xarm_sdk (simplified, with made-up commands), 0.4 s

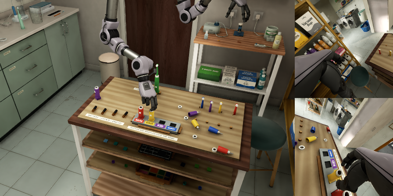R 424 -395 133, 1 0 -100, 90 -44 1, 43, tips 15 18 124, 23 76 125, 5 76 125, -11 40 66, -27 38 59. L 521 279 461, 0 0 -100, -100 0 0, 96, tips 15 12 123, 26 -105 124, 5 -106 125, -16 -106 122, -40 -102 103. Base. Camera 1124 -1227 953, -54 62 -58, 75 66 0
right.set_servo_cartesian([424.3, -395.2, 133.0, 179.4, -0.4, 63.7])
right.set_gripper_position(380)
right.move_thumb(14.8, 17.9, 124.2)
right.move_index(23.1, 75.6, 125.4)
right.move_middle(5.0, 76.1, 125.1)
right.move_ring(-11.3, 40.1, 65.9)
right.move_little(-27.0, 37.5, 59.4)
left.set_servo_cartesian([521.1, 278.5, 461.4, -179.9, 0.0, -90.0])
left.set_gripper_position(850)
left.move_thumb(15.0, 12.0, 123.1)
left.move_index(25.9, -105.4, 124.4)
left.move_middle(5.0, -106.2, 125.3)
left.move_ring(-16.1, -106.3, 121.7)
left.move_little(-39.7, -102.0, 103.2)
base.move(0.0, 0.0, 0.0)

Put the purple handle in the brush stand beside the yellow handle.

right.set_servo_cartesian([325.8, -405.9, 152.3, 179.5, 0.0, 47.8])
right.move_thumb(14.8, 17.2, 124.2)
right.move_middle(5.0, 76.5, 125.0)
right.move_ring(-11.5, 40.0, 66.1)
right.move_little(-27.3, 37.5, 58.7)
left.set_servo_cartesian([520.1, 278.4, 460.9, -180.0, 0.0, -90.0])
base.move(0.1, 0.0, 0.0)
